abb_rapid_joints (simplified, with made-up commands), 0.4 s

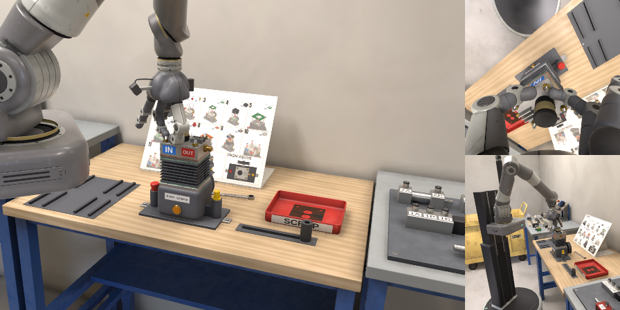R joints 30 36 72 129 -63 57 -39, 404 208 996, 0 0 -100, -13 99 0, 20, tips 0 -22 158, 30 124 157, 0 21 160, -30 124 157. Torso joints 821. Base. Camera 46 -879 1354, 42 85 -33, 90 -43 4
MoveAbsJ [29.9,36.4,71.6,129.3,-63.3,57.0,-38.8], v10, fine, tool0;
g_MoveTo 19.7;
Set_thumb [0.0,-22.2,157.8];
Set_index [30.3,124.5,157.2];
Set_middle [0.0,20.8,160.2];
Set_ring [-30.3,124.4,156.8];
Set_torso [821.2];
Set_base [0.0,0.0,0.0];

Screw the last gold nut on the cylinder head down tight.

MoveAbsJ [30.5,36.9,72.7,130.1,-63.1,55.8,-37.2], v30, fine, tool0;
g_MoveTo 18.9;
Set_thumb [0.0,-21.9,157.9];
Set_index [30.3,124.2,157.4];
Set_middle [0.0,19.9,160.1];
Set_ring [-30.3,123.7,157.6];
Set_base [0.5,0.0,0.0];
